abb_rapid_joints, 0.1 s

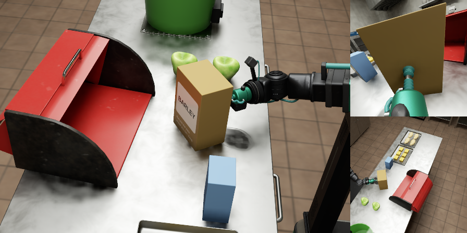R joints 105 75 24 18 103 -49 70, 23 -649 96, 54 -84 0, -84 -54 0, 0. Torso joints 628. Camera 1046 -711 911, -76 -3 -65, -9 99 6
MoveAbsJ [105.0,75.2,24.0,17.5,103.3,-49.4,70.1], vmax, fine, tool0;
g_MoveTo 0.0;
Set_torso [628.0];

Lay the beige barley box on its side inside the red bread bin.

MoveAbsJ [104.9,75.2,24.4,17.9,103.4,-49.4,70.0], vmax, fine, tool0;
